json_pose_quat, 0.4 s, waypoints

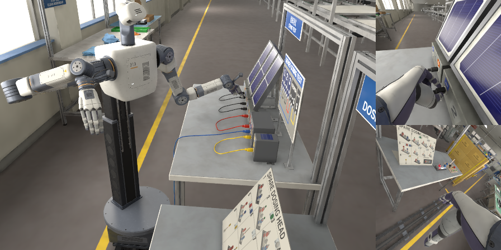R 364 -421 325, 0 0 -100, 91 -42 0, 96, tips 15 -12 123, 21 106 124, 4 106 125, -13 107 122, -28 104 102. L 269 805 57, 48 39 -79, 63 -78 0, 3, tips 12 -36 123, 15 -62 126, 7 -45 62, -10 -43 56, -22 -41 51. Base. Camera 1333 -986 863, -59 67 -45, 75 66 0
{"right": {"position": [0.364, -0.421, 0.325], "rotation": [0.001, -0.843, -0.538, 0.000], "gripper": 0.096, "thumb": [0.015, -0.012, 0.123], "index": [0.021, 0.106, 0.124], "middle": [0.004, 0.106, 0.125], "ring": [-0.013, 0.107, 0.122], "little": [-0.028, 0.104, 0.102]}, "left": {"position": [0.269, 0.805, 0.057], "rotation": [0.110, -0.892, -0.313, -0.307], "gripper": 0.003, "thumb": [0.012, -0.036, 0.123], "index": [0.015, -0.062, 0.126], "middle": [0.007, -0.045, 0.062], "ring": [-0.010, -0.043, 0.056], "little": [-0.022, -0.041, 0.051]}, "base": [0.000, 0.000, 0.000]}

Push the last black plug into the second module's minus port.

{"right": {"position": [0.363, -0.422, 0.325]}, "left": {"position": [0.262, 0.799, 0.069], "rotation": [0.109, -0.892, -0.314, -0.307], "gripper": 0.022, "thumb": [0.014, -0.019, 0.123], "index": [0.015, -0.074, 0.125], "middle": [0.007, -0.042, 0.066], "ring": [-0.010, -0.039, 0.059], "little": [-0.022, -0.040, 0.055]}, "base": [0.000, 0.000, 0.001]}
